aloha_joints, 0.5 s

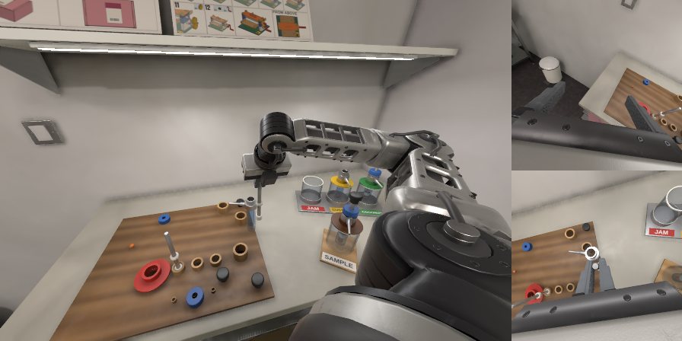R joints 87 89 -74 135 -112 93 77, 375 -387 1100, 43 -29 -85, -56 -83 -1, 10. L joints 130 81 -117 139 -123 56 59, 450 247 1169, 82 -17 -54, -20 -98 1, 110. Torso joints 470. Base. Head -48 29. Camera 101 -67 1370, 59 -65 -48, -74 -67 0
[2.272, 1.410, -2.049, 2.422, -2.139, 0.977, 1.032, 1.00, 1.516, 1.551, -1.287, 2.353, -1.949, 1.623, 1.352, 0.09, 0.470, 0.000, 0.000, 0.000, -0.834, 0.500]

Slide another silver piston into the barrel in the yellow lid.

[2.272, 1.410, -2.049, 2.422, -2.140, 0.978, 1.033, 1.00, 1.628, 1.874, -1.287, 2.167, -1.816, 1.506, 0.865, 0.00, 0.470, 0.000, 0.000, 0.000, -0.833, 0.500]
